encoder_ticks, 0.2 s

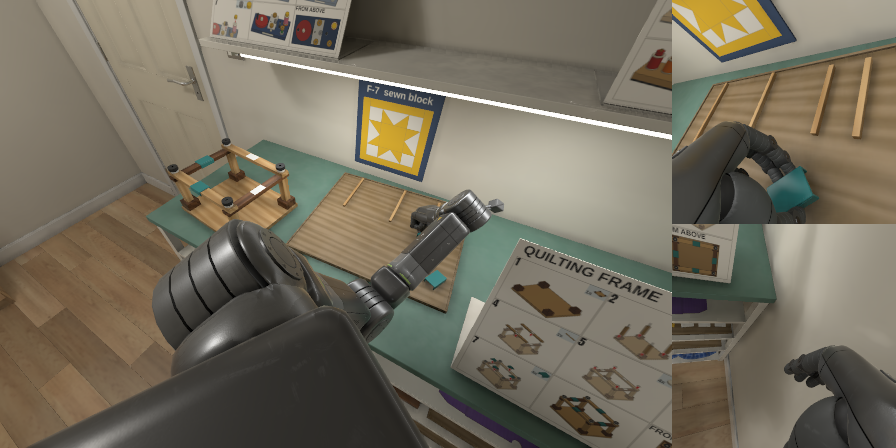R joints 119 101 -112 137 -105 83 -133, 278 -378 203, -25 5 -97, 95 -16 -26, 96, tips 15 -12 123, 21 106 124, 4 106 125, -13 107 122, -28 104 102. L joints 29 6 8 83 -33 -95 60, 504 409 31, 0 0 -100, -21 -98 0, 28, tips 15 -25 124, 24 -68 125, 6 -68 125, -10 -40 62, -21 -39 56. Torso joints 365. Base. Head 62 46. Camera 30 70 619, 32 62 -72, 88 -47 0
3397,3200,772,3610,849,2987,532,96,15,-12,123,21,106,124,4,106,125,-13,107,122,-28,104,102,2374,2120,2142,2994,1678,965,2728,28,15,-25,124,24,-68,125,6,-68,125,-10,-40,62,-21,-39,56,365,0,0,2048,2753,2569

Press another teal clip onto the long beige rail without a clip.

3397,3201,772,3610,849,2987,532,96,15,-12,123,21,106,124,4,106,125,-13,107,122,-28,104,102,2384,2127,2128,3034,1663,931,2700,13,16,-39,120,23,-60,123,6,-60,123,-10,-40,59,-20,-40,54,365,0,0,2048,2754,2569
